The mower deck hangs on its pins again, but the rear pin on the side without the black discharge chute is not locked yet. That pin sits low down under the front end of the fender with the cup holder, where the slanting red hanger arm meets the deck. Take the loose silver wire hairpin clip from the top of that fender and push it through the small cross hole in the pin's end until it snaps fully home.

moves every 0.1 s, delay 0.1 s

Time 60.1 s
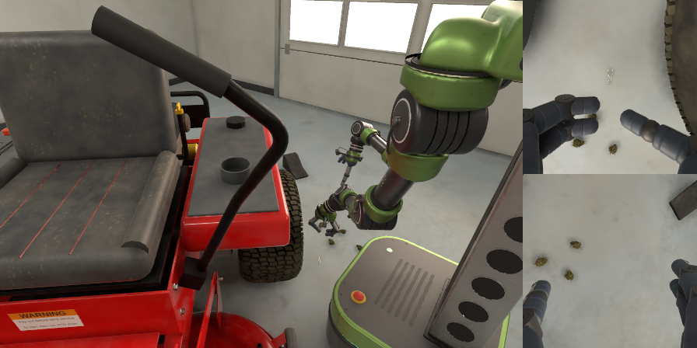C533 R598700566478593531514471595126t500425646i512574647m488574647e642644484 L566737497500600500405500532019t500519630i512482631m488482630e580639416

R500520500e500521501 L500520499e500521500
R500526500e500525501 L500526500e500524502
R500530499e500526500 L500531500e500524505
R500530499e500526500 L500531500e500524505
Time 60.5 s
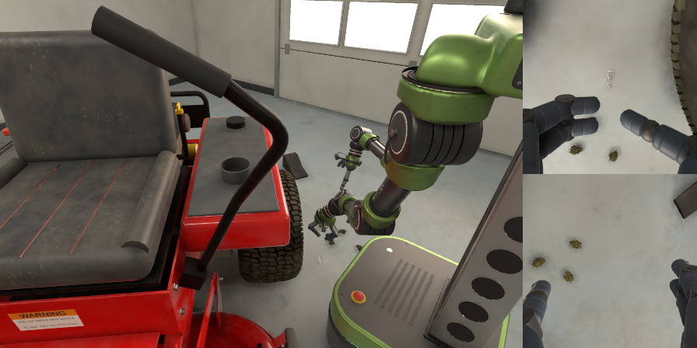C533 R598708566478593531514471595126t500425646i512574647m488574647e642650484 L566745497500600500405500532019t500519630i512482631m488482630e580644416

R500528499e500526500 L500529499e500525503
R500525500e500526501 L500526499e500526501
R500523500e500526501 L500523500e500526499
R500523500e500526501 L500524500e500526499
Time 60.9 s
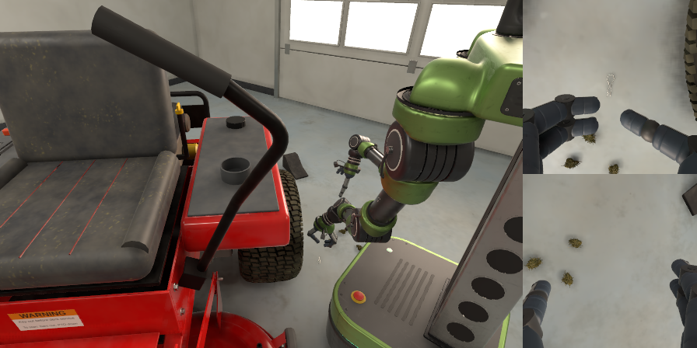C533 R598718566478593531514471595126t500425646i512574647m488574647e642659484 L566755497500600500405500532019t500519630i512482631m488482630e581653417

R500525500e500526500 L500526500e500526501
R500526500e500526500 L500526499e500526501
R500525499e500526500 L500524500e500526500
R500523499e500526500 L500524500e500526499
